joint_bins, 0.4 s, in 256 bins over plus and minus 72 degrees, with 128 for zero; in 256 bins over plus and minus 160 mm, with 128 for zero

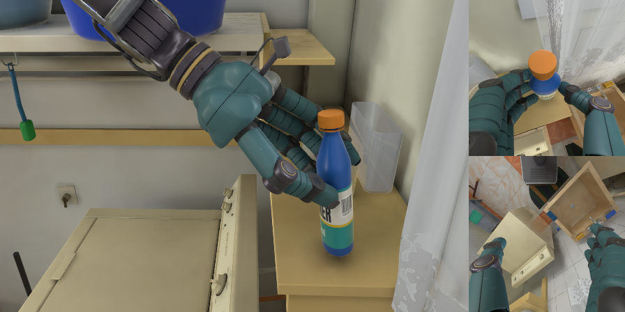R joints -36 36 -5 80 -14 76 -53, 639 106 233, 0 0 -100, 0 100 0, 202, tips 0 -119 232, 37 116 235, 0 116 235, -37 116 235. L joints 55 13 -26 104 87 40 -31, 386 947 143, 71 39 -59, 48 -88 -1, 60, tips 0 41 231, 37 -35 234, 0 -47 235, -37 -35 233. Torso joints 432. Camera 659 515 425, -67 60 -44, 67 74 -1

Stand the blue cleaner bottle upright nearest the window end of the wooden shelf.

128 128 128 128 128 128 128 255 128 128 128 128 128 128 128 128 128 128 128 128 131 131 128 129 128 137 121 57 128 128 128 128 128 128 128 128 128 128 128 128 128
